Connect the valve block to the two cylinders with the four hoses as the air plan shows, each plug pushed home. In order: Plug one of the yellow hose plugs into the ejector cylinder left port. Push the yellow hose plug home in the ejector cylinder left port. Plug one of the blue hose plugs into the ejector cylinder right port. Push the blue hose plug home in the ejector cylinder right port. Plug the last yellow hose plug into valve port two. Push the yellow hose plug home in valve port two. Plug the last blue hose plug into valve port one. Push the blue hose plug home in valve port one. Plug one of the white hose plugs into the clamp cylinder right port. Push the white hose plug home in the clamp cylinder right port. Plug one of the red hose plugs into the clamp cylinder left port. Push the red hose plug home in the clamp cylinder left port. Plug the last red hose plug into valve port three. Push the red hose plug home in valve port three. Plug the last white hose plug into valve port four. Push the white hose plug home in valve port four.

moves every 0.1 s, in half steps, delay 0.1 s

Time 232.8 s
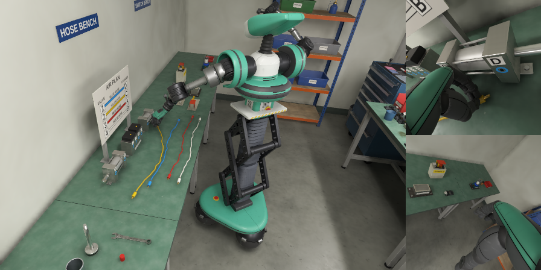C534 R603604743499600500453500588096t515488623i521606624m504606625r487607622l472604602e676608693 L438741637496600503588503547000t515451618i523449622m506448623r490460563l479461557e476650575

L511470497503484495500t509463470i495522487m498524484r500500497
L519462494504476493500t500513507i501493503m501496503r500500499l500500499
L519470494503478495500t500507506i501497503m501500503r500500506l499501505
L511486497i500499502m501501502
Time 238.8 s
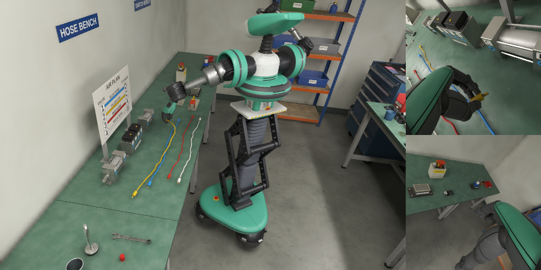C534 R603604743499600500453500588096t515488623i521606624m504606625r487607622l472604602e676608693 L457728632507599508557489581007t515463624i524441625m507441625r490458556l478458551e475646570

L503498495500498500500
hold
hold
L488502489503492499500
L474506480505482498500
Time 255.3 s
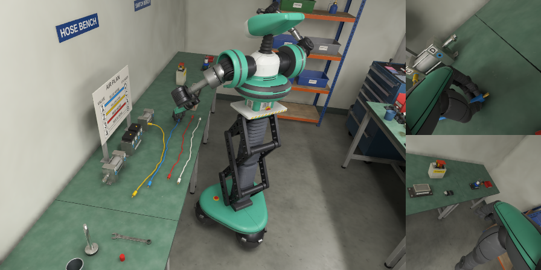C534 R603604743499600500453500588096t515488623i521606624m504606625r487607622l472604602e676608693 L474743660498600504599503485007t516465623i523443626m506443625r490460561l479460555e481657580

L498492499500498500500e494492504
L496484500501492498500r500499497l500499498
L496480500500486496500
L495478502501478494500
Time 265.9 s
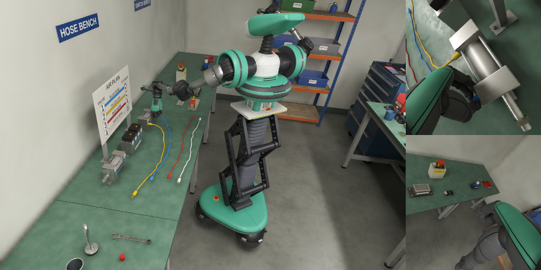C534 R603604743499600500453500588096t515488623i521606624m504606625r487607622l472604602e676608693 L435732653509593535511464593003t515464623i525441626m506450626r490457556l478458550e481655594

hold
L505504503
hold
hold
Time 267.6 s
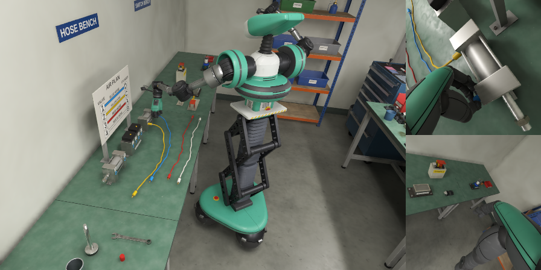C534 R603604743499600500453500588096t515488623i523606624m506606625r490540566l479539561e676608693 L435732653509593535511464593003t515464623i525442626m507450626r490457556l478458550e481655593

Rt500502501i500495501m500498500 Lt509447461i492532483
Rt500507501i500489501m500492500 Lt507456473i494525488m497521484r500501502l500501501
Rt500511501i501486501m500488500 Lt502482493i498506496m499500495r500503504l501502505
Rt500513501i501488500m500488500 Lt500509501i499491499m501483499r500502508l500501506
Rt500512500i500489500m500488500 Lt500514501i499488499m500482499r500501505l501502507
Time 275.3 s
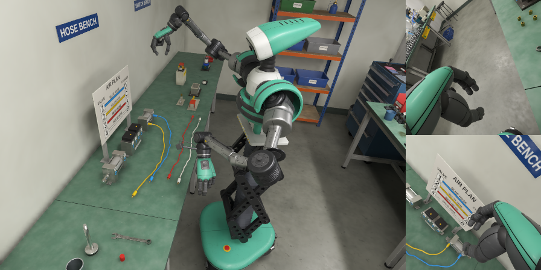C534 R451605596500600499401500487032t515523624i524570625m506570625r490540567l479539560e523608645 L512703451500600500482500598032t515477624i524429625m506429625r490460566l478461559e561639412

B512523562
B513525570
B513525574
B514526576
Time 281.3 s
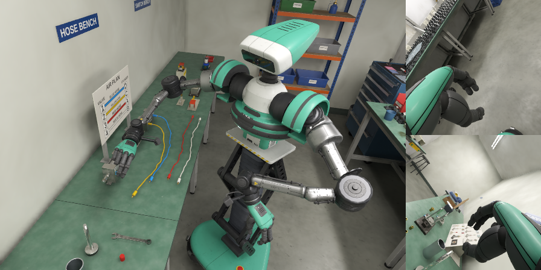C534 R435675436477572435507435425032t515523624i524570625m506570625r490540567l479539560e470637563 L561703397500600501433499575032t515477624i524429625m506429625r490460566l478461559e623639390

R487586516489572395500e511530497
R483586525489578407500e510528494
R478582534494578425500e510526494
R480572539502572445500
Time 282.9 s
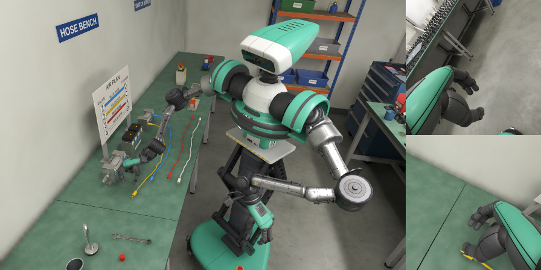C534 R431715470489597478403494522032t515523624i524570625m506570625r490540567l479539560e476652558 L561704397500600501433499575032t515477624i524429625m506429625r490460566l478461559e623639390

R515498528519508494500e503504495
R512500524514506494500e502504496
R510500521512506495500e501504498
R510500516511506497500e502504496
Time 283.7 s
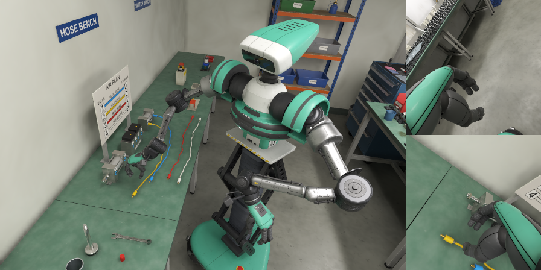C534 R435715479496600497404497529032t515523624i524570625m506570625r490540567l479539560e477654557 L561703397500600501433499575032t515477624i524429625m506429625r490460566l478461559e623639390

hold
R496522498
R494548495
R490574493
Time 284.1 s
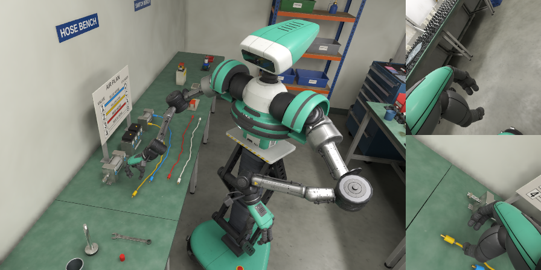C534 R435719479496600498404497529032t515523624i524570625m506570625r490540567l479539560e477654557 L561703397500600501433499575032t515477624i524429625m506429625r490460566l478461559e623639390

R489586495
R493576496
R496552498
R498526499
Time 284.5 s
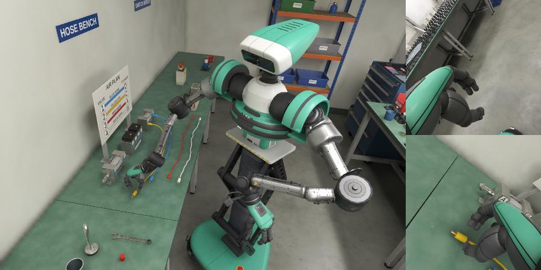C534 R433735478496600498404497529032t515523624i524570625m506570625r490540567l479539560e480660552 L561704397500600501433499575032t515477624i524429625m506429625r490460566l478461559e623639390

hold
hold
hold
R500502500t500501500i500499500m500499500
R501506498t501512498i499494499m500494498r500500498l500501499
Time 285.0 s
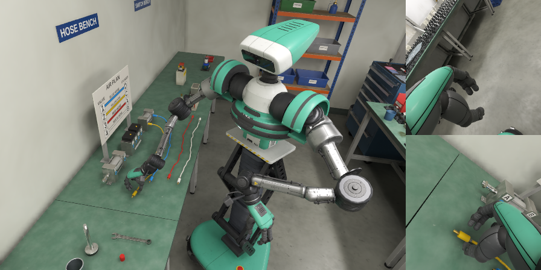C534 R433737478496600497404497529032t515523624i524570625m506570625r490540567l479539560e481661550 L561703397500600501433499575032t515477624i524429625m506429625r490460566l478461559e623639390

R501510498t500502500i500498500m500498500r500500499
R498512499500502500500t500509498i500495499m500495499l500500499
R498510499t499496501i501501500m500501501l501500500
R500510500r500500501
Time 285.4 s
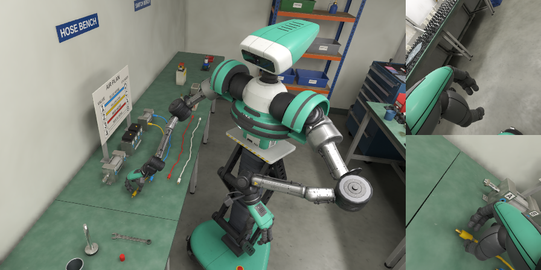C534 R433739478496600497405497530020t515531623i523566625m506566625r490540565l478539559e481662549 L561703397500600501433499575032t515477624i524429625m506429625r490460566l478461559e623639390

R500510500i500502501l500500501
R500510500
R500510500
R500512500
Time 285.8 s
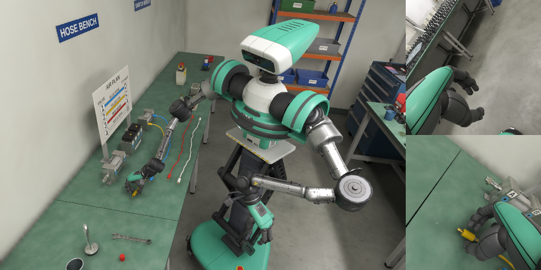C534 R433741478496600498405497530026t515526624i524568626m506567625r490540566l478539560e482663548 L561703397500600501433499575032t515477624i524429625m506429625r490460566l478461559e623639390

R500512500
R500510500
R500500500t501500500
hold
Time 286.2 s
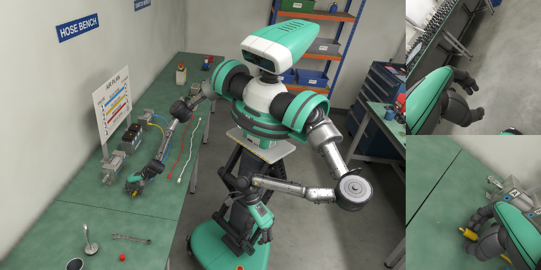C534 R433743477496600497405497530026t514526624i524567626m506567625r490540566l478539560e482663548 L561703397500600501433499575032t515477624i524429625m506429625r490460566l478461559e623639390

hold
hold
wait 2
R499502502502498501500t500503500i500496500m500497500
R498504504t500505500i500494500m500495500
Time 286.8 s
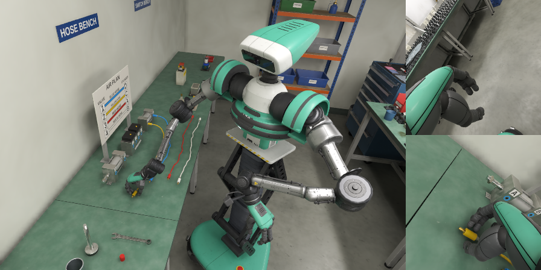C534 R433743477496600497405497530026t515526624i524567626m506567625r490540566l478539560e482663548 L561703397500600501433499575032t515477624i524429625m506429625r490460566l478461559e623639390

R497504505500498500500i500494500m500495500
Rt500506500i500494500m500495500
R498504504t500506500i500494500m500495500
Rt500506500i500494500m500495500
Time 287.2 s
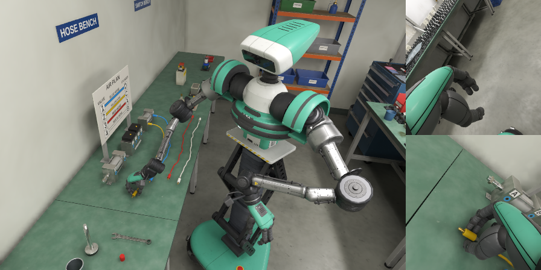C534 R433743478496600497404497529019t515528625i524561626m506562625r490540566l478539560e482663548 L561703397500600501433499575032t515477624i524429625m506429625r490460566l478461559e623639390

Rt500508499i500493499m500495500
Rt500509499i500493499m500495500
Rt500505498i500498499m500499499
Rt502528489i497488495m499490494r500500498l501500498
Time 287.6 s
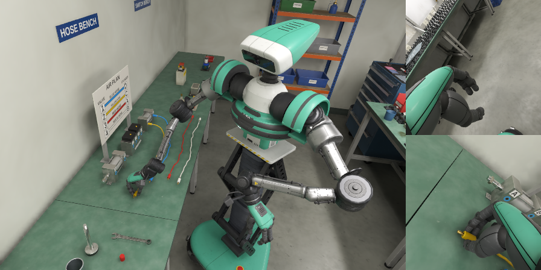C534 R433742478496600497404497529012t515529626i524555626m507557626r490540566l478539560e482663548 L561703397500600501433499575032t515477624i524429625m506429625r490460566l478461559e623639390

Rt506549473i494478488m498480487r500500497
Rt510558458i492470482m497472481l501500497
Rr500500497
R498498504i492469481r500500497l500500497
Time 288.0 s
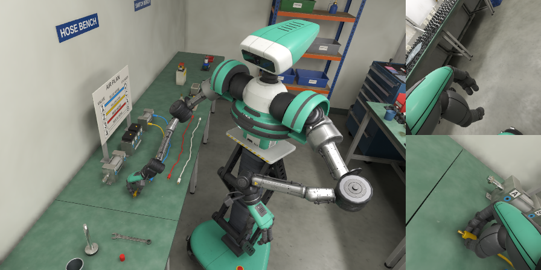C534 R433743478496600497404497529007t515533624i524554625m506556625r490540564l479539558e482663548 L561703397500600501433499575032t515477624i524429625m506429625r490460566l478461559e623639390

R498490504r500500497
R500470504500502500500t510555460r500500497l500500498
R503450511500506500500r500500497l501501498
R510434532500516500500
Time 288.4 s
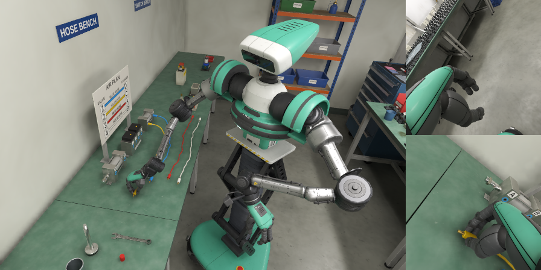C534 R433740478496600498404497529007t515533624i524554626m507556625r491540560l479539555e482663550 L561704397500600501433499575032t515477624i524429625m506429625r490460566l478461559e623639390

R518428557501526498500t511555460r500501498l500501498
R522442574501534498500
R523458582499536497500e498476555
R521472585499536497500m497472481r499501499l500501499
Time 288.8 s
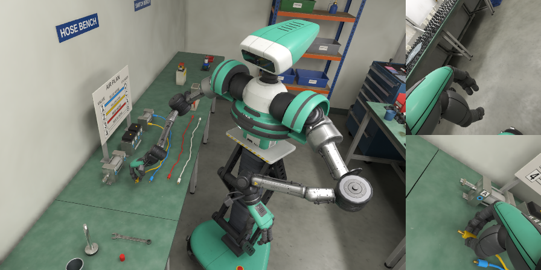C534 R436726489496600498411497545007t515533624i524554626m507556625r491541558l479541552e481659560 L561703397500600501433499575032t515477624i524429625m506429625r490460566l478461559e623639390

R520480584502538496500
R522490583502538496500
R521494583501536498500r500501499
R517496585499536497500
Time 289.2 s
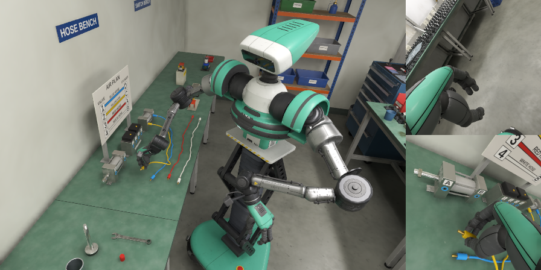C534 R440722507497600499426499568007t515533624i524554626m507556625r490541557l478542552e482654571 L561703397500600501433499575032t515477624i524429625m506429625r490460566l478461559e623639390

R514500586499536497500
R515504589502538496500
R514506591502538496500
R511508593499536497500e507454544
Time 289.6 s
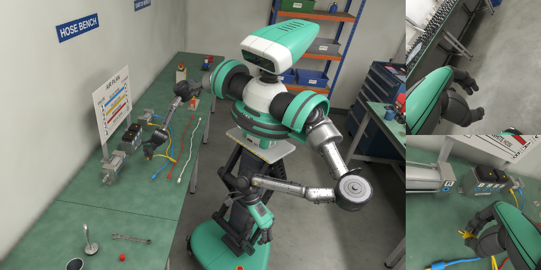C534 R444722525499600499447500585007t515533624i524554626m507556625r490542556l478542551e484649581 L561703397500600501433499575032t515477624i524429625m506429625r490460566l478461559e623639390

R509512597499532497500e505446543
R504516597501526498500
R502516589501518498500
R499512572
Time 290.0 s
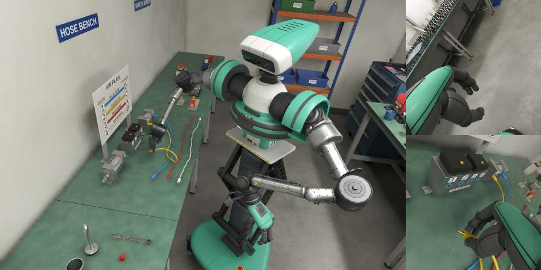C534 R446725546500600499469501595007t515533624i524554626m507556625r490542556l478542551e486638590 L561704397500600501433499575032t515477624i524429625m506429625r490460566l478461559e623639390

R497510550500502500500
R498506526
R500502509
hold
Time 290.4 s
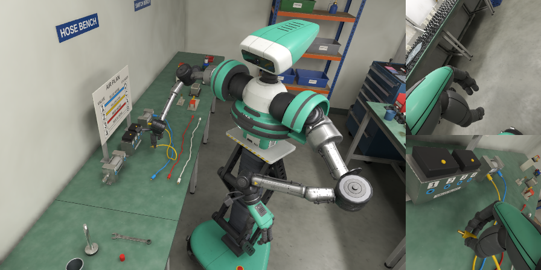C534 R445727557500600499473501596007t515533624i524554626m507556625r490542556l478542551e487631594 L561703397500600501433499575032t515477624i524429625m506429625r490460566l478461559e623639390

hold
R492504512500510500500
R483506525499520502500
R476508530498526504500
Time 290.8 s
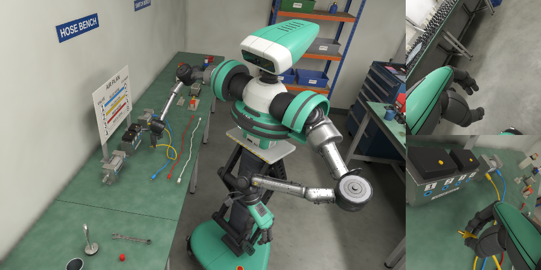C534 R444728559500600499478501597007t515533624i524554626m507556625r490542556l478542551e487631594 L561703397500600501433499575032t515477624i524429625m506429625r490460566l478461559e623639390

R471508530498530504500
R468508526501532503500
R468508524501532503500
R462506521498530504500
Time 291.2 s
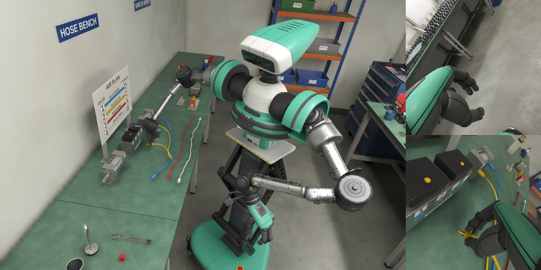C534 R438730565498600499500501600007t515533624i524554626m507556625r490542556l478542551e486634593 L561703397500600501433499575032t515477624i524429625m506429625r490460566l478461559e623639390

R459504519498530504500
R455506517499524502500
R454504515501514503500i492468480r500501499
R466502509501506503500
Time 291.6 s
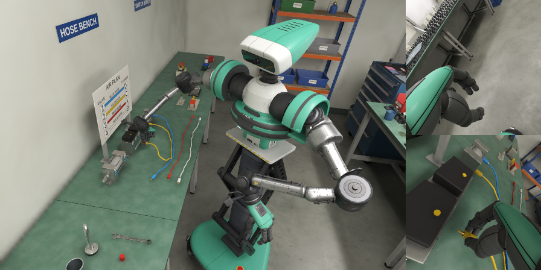C534 R428731569496600498519503598007t515533624i524554626m507556625r490542556l478542551e485640589 L561703397500600501433499575032t515477624i524429625m506429625r490460566l478461559e623639390

R479500505
R490500502
R497500501500500500500
R500500500
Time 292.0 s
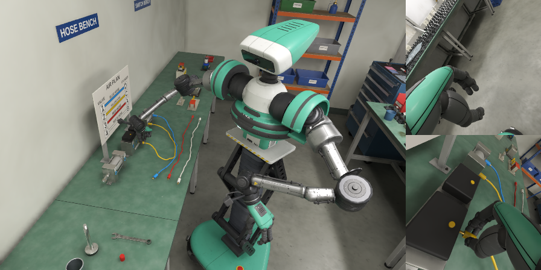C534 R424731570495600499521502598007t515533624i524554626m506556625r490543556l478542551e485643586 L561703397500600501433499575032t515477624i524429625m506429625r490460566l478461559e623639390

hold
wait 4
R497498501500498500500
R492498503
R490498502
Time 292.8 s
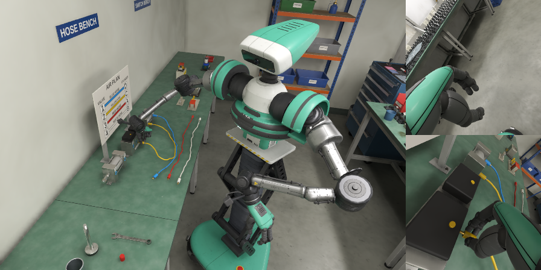C534 R424731570495600499521502598007t515533624i524554626m506556625r490543556l478542551e485643586 L561703397500600501433499575032t515477624i524429625m506429625r490460566l478461559e623639390

R491500500
R492500503
R492498503
hold
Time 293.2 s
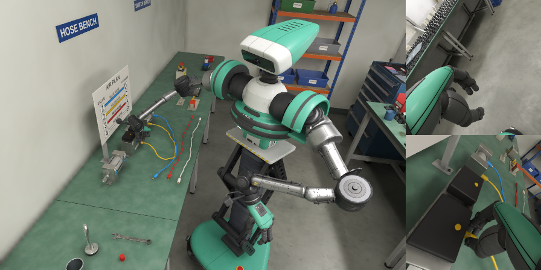C534 R422731570496600498520502598007t515533624i524554626m506556625r490543556l478542551e484644585 L561703397500600501433499575032t515477624i524429625m506429625r490460566l478461559e623639390

hold
hold
R496500500
R493500501
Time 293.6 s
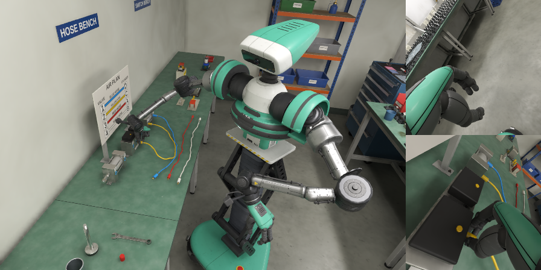C534 R422731570496600499520502598007t515533624i524554626m506555625r490543556l478542551e484644584 L561703397500600501433499575032t515477624i524429625m506429625r490460566l478461559e623639390

R491498500
R489498499
R487500500
R486500502
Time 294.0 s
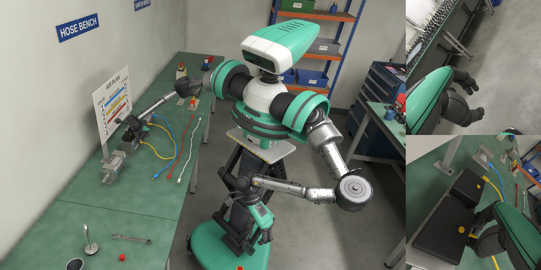C534 R421731570496600499520502598007t515533624i524554626m506556625r490543556l478542551e484645583 L561703397500600501433499575032t515477624i524429625m506429625r490460566l478461559e623639390

hold
hold
R496498500t509546474i494474486m498478486
R500500500500500500500t502517494i498491496m499492496
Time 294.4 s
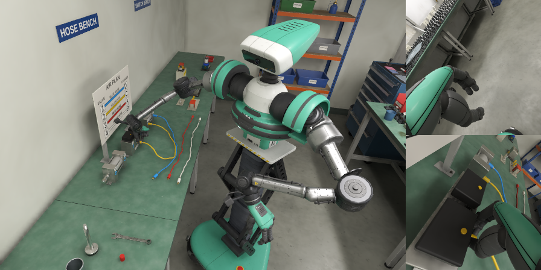C534 R420731571496600499520502598007t514533624i524554626m506556625r490543556l478542551e483645583 L561703397500600501433499575032t515477624i524429625m506429625r490460566l478461559e623639390

R502500501t500499500i500501500m500501500
Rt499499500i500501500
R503500499t499499500i500502500m500502500
R505500498499500497500t500499500i500502500m500502500
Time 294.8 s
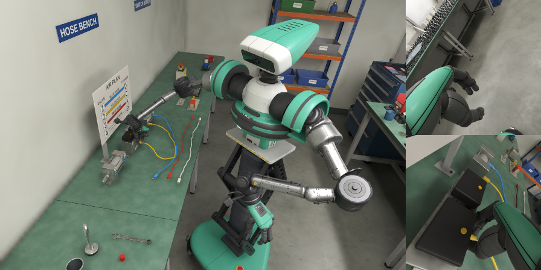C534 R420731571496600499520502598012t514530625i524557626m506557625r490543556l478542551e484645583 L561703397500600501433499575032t515477624i524429625m506429625r490460566l478461559e623639390

R513502496498498495500t500497499i500507499m500505500r500499501l500499501
R517506493498498495500i500507499m500506500r500499502l500498504
R513504497500498496500t500499500r500498506l500499503
R505502498t501501500i500502500r500499504l501499506
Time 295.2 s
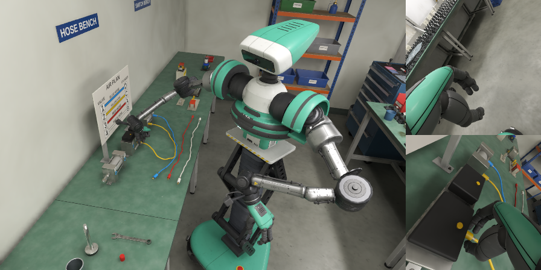C534 R423732570499600498519502598021t514527624i524563625m506563625r490542557l478540554e484645584 L561703397500600501433499575032t515477624i524429625m506429625r490460566l478461559e623639390

hold
Rr500500502l501499504
Rt500502500i500499500m500498500r500499505
R498498499498500499500t500504500i500497500m500496500
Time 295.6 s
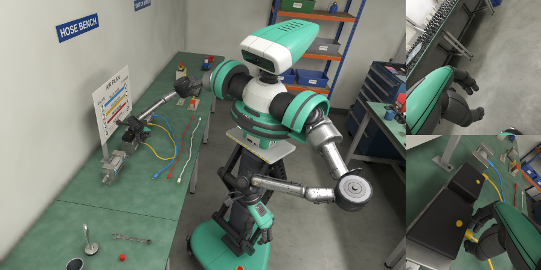C534 R423732570500600498519502598021t515528624i524564625m506564625r490541562l479539559e484645584 L561703397500600501433499575032t515477624i524429625m506429625r490460566l478461559e623639390

R496498495i500497500m500496500
Rt500503500i500496500m500496500
R498500499t500503500i500496500m500496500
Rt500503500i500498500m500496500
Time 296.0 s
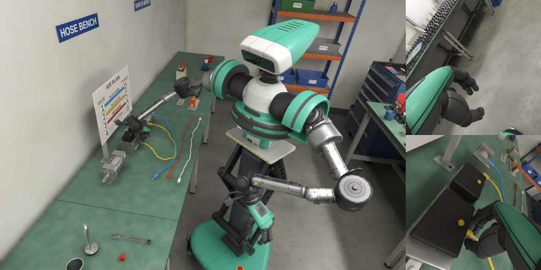C534 R423732569500600497519503598013t515532624i524561625m506559625r490540566l479539559e484646583 L561703397500600501433499575032t515477624i524429625m506429625r490460566l478461559e623639390

Rt500498500i500501500m500495500
Rt500498500i500502500m500495500
R496498498499502497500m500495500
R492498498m500494500
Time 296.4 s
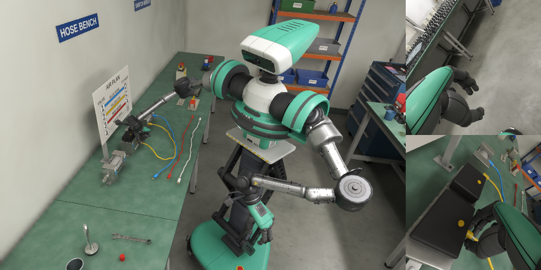C534 R423732569500600497519503598012t515531624i524562625m506555626r490540566l479539559e484646583 L561703397500600501433499575032t515477624i524429625m506429625r490460566l478461559e623639390

R487498498m500494499
R485498499t500501500m500497498
R481498497t502524492i498488496m499486492r500501499l500500499
R479498498t506544477i496477490m498476484r500500497l500500498
